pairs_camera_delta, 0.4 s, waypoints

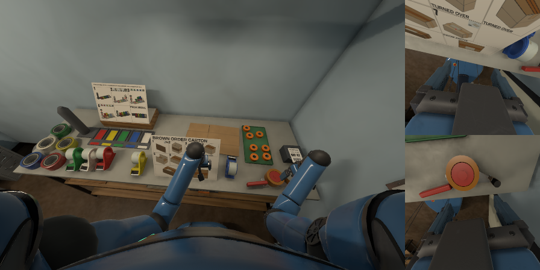R 493 237 750, 0 61 79, 100 0 0, 94. L -13 180 744, 7 51 86, 100 -4 -6, 94. Base. Head 0 52. Camera 904, 0 -61 -79

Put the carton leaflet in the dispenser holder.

R: position x=+5 y=+2 z=+2 rotation rx=+0.0 ry=-0.2 rz=+0.2 | L: position x=+5 y=+0 z=+0 rotation rx=+0.1 ry=+0.0 rz=+0.0 | base forward=+18 left=+33 turn_left=-4.4
